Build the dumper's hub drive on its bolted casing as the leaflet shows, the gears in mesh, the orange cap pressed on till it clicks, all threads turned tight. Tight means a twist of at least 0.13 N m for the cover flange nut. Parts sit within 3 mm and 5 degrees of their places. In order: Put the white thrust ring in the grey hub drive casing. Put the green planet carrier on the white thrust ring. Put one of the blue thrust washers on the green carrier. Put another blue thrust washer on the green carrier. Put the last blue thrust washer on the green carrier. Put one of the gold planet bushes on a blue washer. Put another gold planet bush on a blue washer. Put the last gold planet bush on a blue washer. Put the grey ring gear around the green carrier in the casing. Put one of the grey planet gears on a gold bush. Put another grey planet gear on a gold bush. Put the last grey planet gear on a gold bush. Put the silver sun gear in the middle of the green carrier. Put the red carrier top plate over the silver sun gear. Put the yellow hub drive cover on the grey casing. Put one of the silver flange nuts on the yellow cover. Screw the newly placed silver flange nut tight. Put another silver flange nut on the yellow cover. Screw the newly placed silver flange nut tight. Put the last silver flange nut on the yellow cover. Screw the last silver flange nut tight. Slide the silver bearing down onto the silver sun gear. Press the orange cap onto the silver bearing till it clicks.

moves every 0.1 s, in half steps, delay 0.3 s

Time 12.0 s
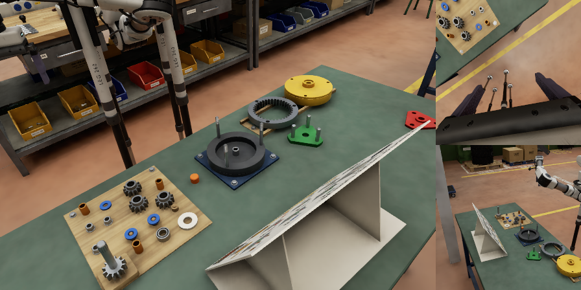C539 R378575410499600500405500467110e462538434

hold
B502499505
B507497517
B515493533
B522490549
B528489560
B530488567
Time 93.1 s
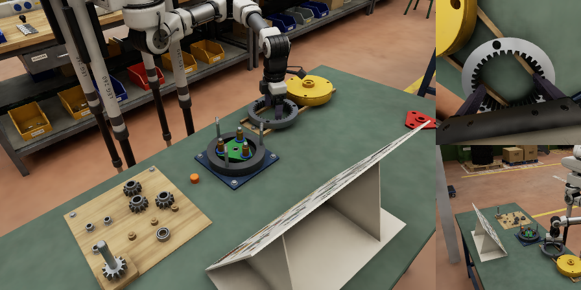C539 R538642466499600499518500402100e509573550

R456414433
R447430422
R443440416499500497500
R440450411
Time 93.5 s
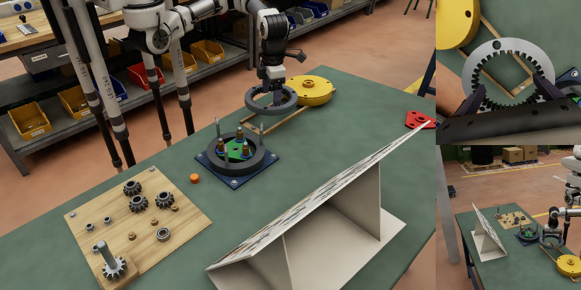C539 R533623458499600500518500402100e513562544

R439456409
R439462409
R439466409
R438478411
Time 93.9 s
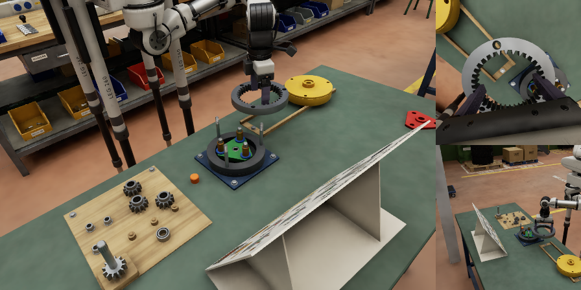C539 R523614443499600500518500402100e519556533

R441492416
R458514440501502498500
R477524467
R493516489
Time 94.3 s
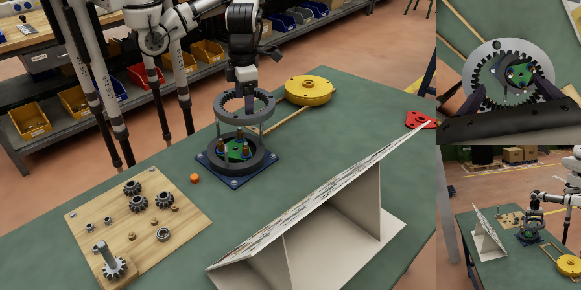C539 R511609424499600500518500402100e525550513

hold
hold
hold
hold
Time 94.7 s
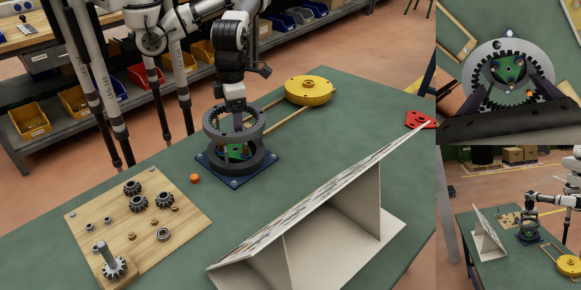C539 R505614415500600500518500402100e528551501

hold
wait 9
R500500500
R500510500497502501500
R497514501
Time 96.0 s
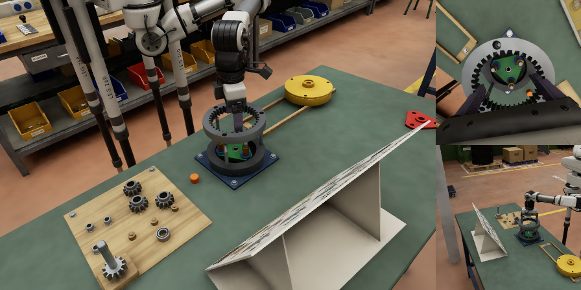C539 R505614415500600500517500402100e528551502

R497510501499500502500
R497502501
hold
hold
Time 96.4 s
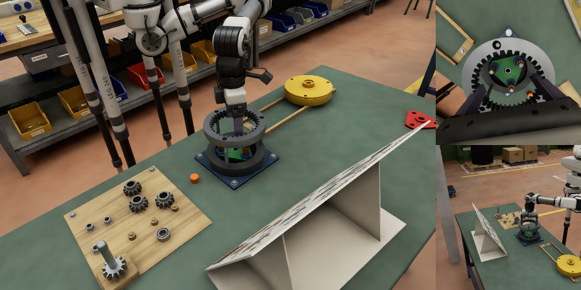C539 R505618415499600499517499401100e528553502

hold
R500508500
R500528500
R497542501
R497544501
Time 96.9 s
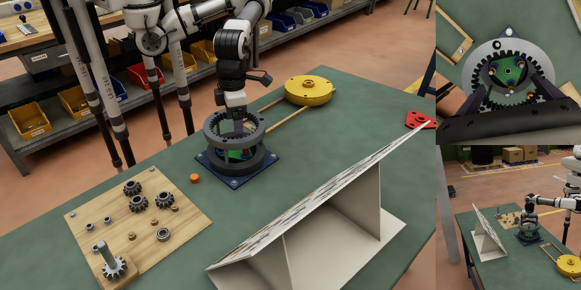C539 R505619415499600499517500401100e529554502

R497540501
R497534501
R499524502
R499516502
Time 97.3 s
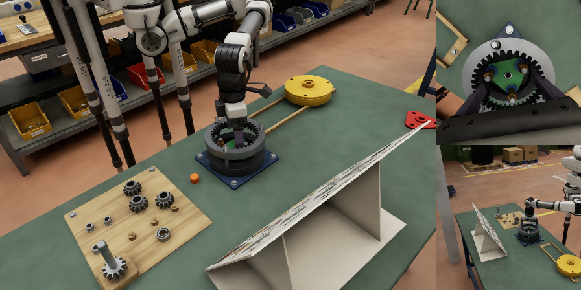C539 R505629415499600499517499402100e530558501

R500502500
hold
hold
R500500500500500500490
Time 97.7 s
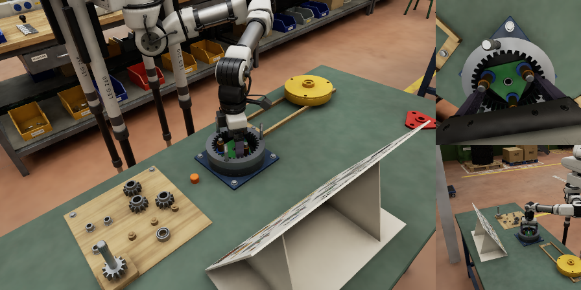C539 R505636415499600500517500401100e531561500

R500500500500500500490
R500500500500500500490
hold
hold
hold
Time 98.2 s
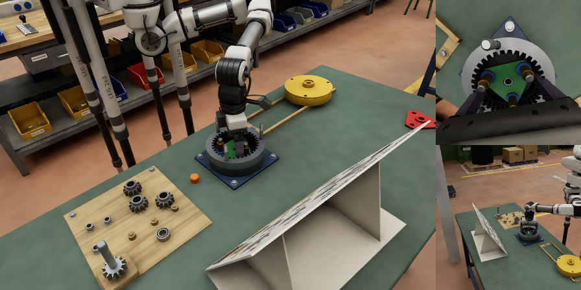C539 R505636415499600500517500401096e531562500

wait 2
R500478500500500500503
R500454500
R500438500
R498436499
R489436490
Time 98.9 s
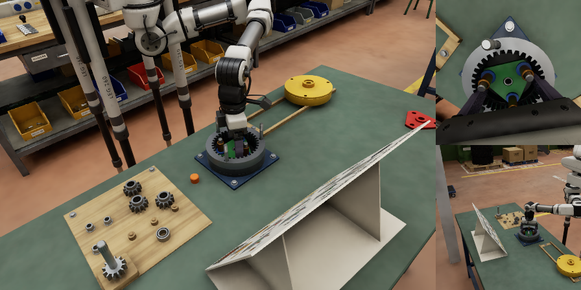C539 R505635415499600500517500401093e531561500

R475440479500500500460
R450458459500500500460
R429478441501500498460
R419496432500500500460
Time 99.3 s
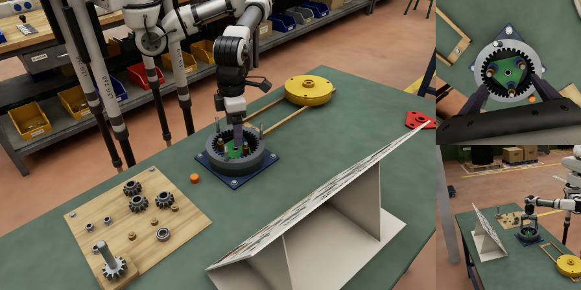C539 R504621414499600499517500401093e529554500

R417508431500500500467
R418516434
R418520434
R418524434
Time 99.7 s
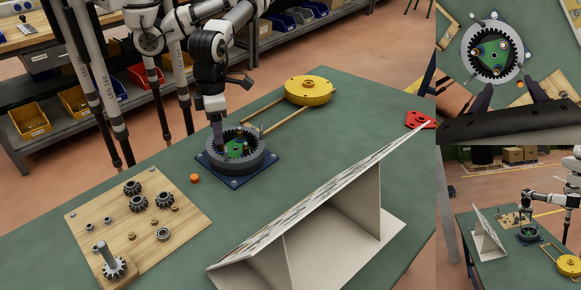C539 R491616403500600500517500401060e528550485

R418528434
R422532435
R427536441
R445540457
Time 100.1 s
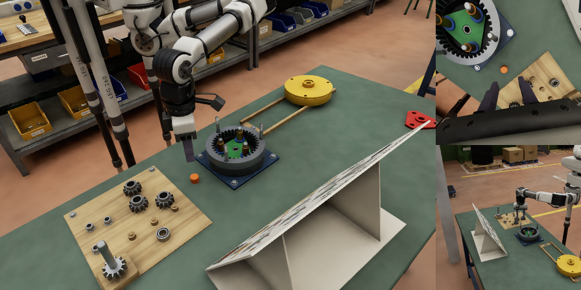C539 R474620389500600500517500402042e524550463

R464538474
R485524487498500499500
hold
hold
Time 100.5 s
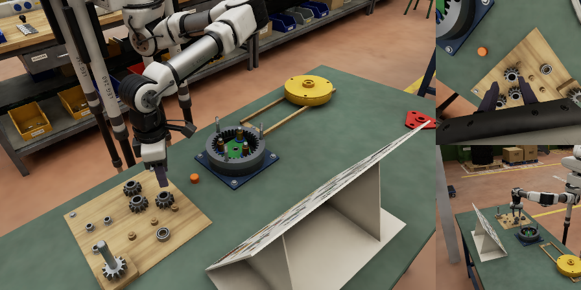C539 R459627377500600501517501401042e517554444

hold
hold
hold
hold
hold
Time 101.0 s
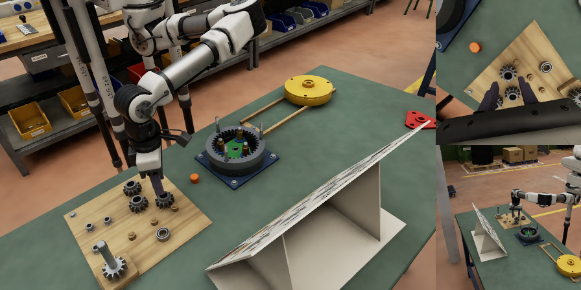C539 R458630375500600500517500401042e516556442

R500516500
R502532501
R502542501501502503500
R500540500
R500534500500500500500
R499524502
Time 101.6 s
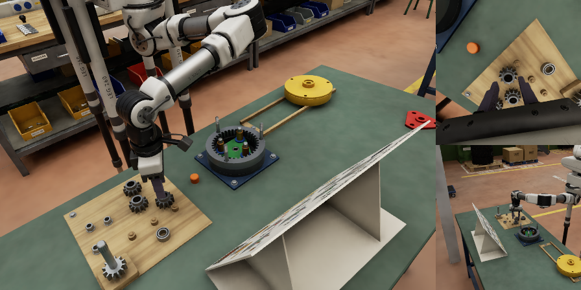C539 R458634376500600500517500401042e516557441

R500512500
hold
hold
R500500500500500500475
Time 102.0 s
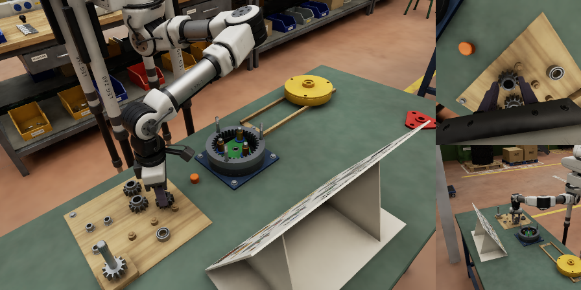C539 R458641376499600500517500401042e516561440

hold
hold
hold
hold
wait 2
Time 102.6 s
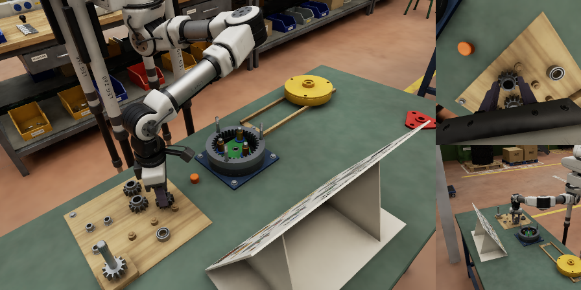C539 R458641375499600500517500401028e516562440

hold
R500478500
R502454501
R509434505500502500500
R519426512
R539426521500504500500
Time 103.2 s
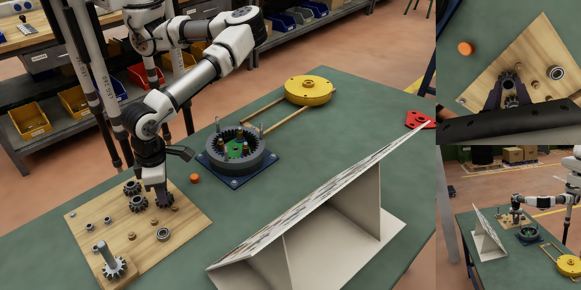C539 R458638375499600500517500401028e516559441

R560432534500506500500
R575442541500506500500
R581450547
R583456548501504498500
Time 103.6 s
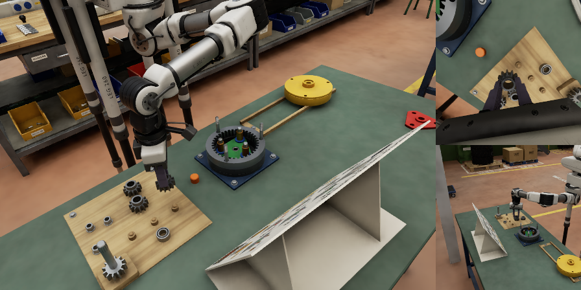C539 R462625378499600500515500401028e518554447

R585462549501506498500
R587466549
R589470550502504501500
R589478550500506500500
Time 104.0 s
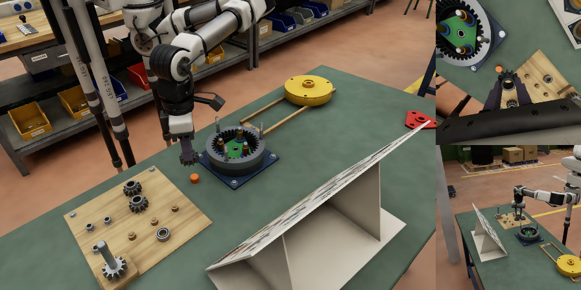C539 R478614388500600500511500401028e524549465

R588490552500506500500
R581512547501506498500
R569534539503506499500
R545548525501506498500
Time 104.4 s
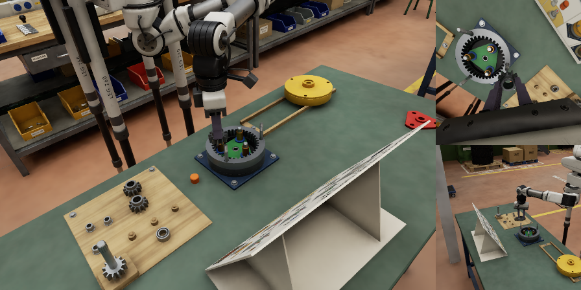C539 R497608398500600500507500400028e528549483

R519546512500504500500
R505530504
hold
hold
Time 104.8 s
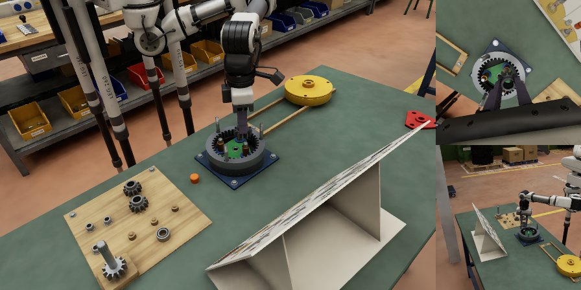C539 R511614406500600500503500400028e529554494

hold
hold
hold
hold
hold
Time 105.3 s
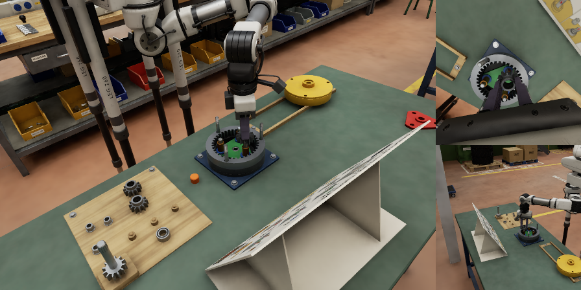C539 R511618407500600500502500400028e530555495

R499508502
R499518502499500502500
R502526501
R502528501
R500532500
R498536499
R500536500
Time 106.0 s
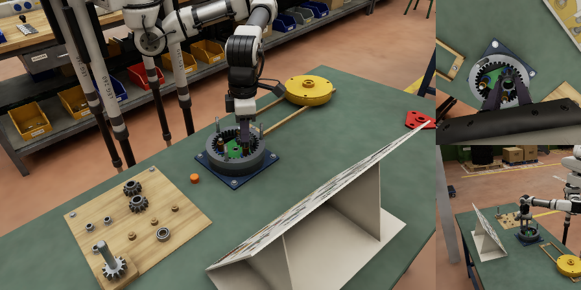C539 R512622407499600500502500400028e530558495

R500532500
R500520500
hold
hold
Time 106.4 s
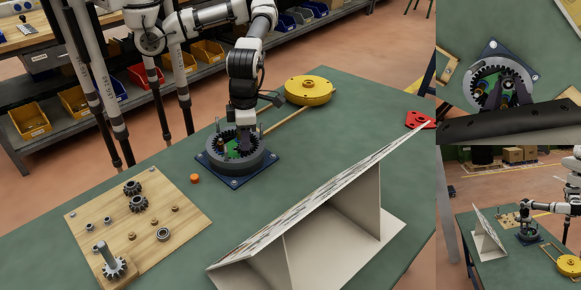C539 R512628407499600500502500400028e531561494

R500502500500500500510
R500502500500500500508
hold
hold
hold
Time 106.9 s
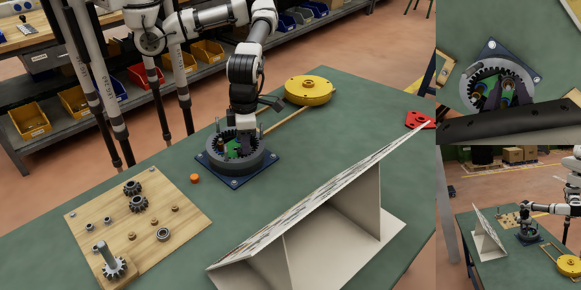C539 R512631407499600500502500400028e531562494

hold
hold
hold
hold
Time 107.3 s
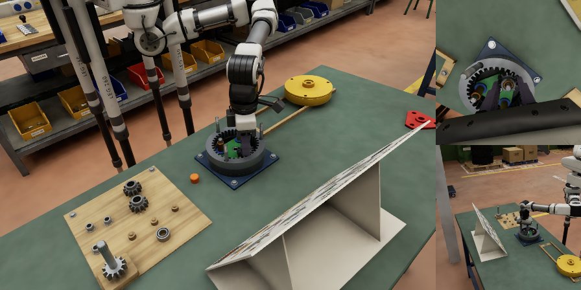C539 R512631407499600500502500400036e531562494

hold
R500476500
R498450499
R489434496
R475434488500500500505
R443450473
R415470458500502500500
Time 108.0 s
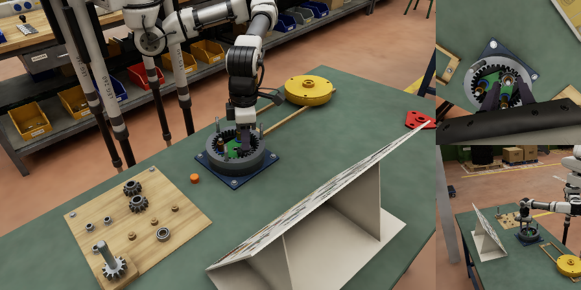C539 R511624407499600499502499400036e531560494

R398490452
R396502450
R396512452
R396516452
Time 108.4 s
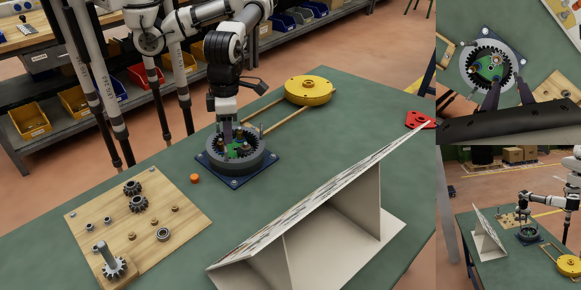C539 R495615399500600500501500400041e529553482

R396518452
R396516452498502499500
R398518452
R398522450
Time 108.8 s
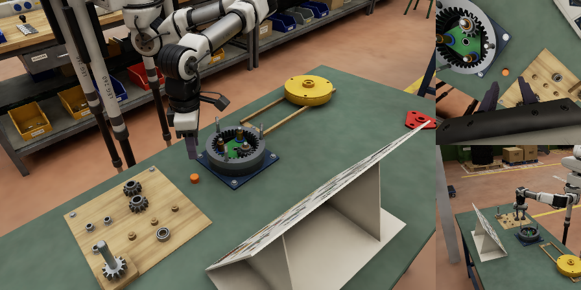C539 R476618390500600500501500400041e526552467

R400528453
R405534457
R427538466500502500500
R453538476
